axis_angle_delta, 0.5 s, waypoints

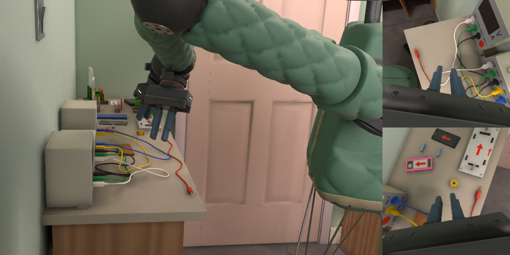R 682 -162 80, 39 -32 -87, -65 -76 -1, 19. L 567 165 115, 13 48 -87, 97 -24 1, 19. Camera 356 1297 448, 11 -96 -26, -99 -13 5

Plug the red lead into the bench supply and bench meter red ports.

right position: -4.3 -4.4 -1.0; rotation: -0.02 0.00 -1.00 26.4
left position: -7.4 5.5 -3.0; rotation: 0.00 0.02 1.00 26.7
